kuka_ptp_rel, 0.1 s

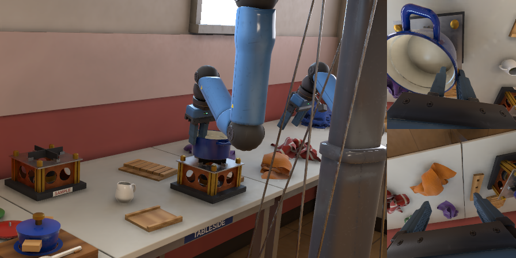R joints 8 -12 132 12 -98 -25, 417 -213 228, 39 16 -91, -38 93 1, 94. L joints -7 -9 125 0 -104 15, 408 176 190, 21 -3 -98, -13 99 -5, 26. Torso joints 781. Base. Camera -1047 978 613, 86 -46 -23, -46 -89 7

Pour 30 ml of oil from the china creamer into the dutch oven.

R: PTP_REL {A1 -0.01, A2 0.12, A3 0.14, A4 0.00, A5 -0.26, A6 0.06}
L: PTP_REL {A1 0.08, A2 0.03, A3 0.20, A4 0.02, A5 -0.24, A6 -0.07}
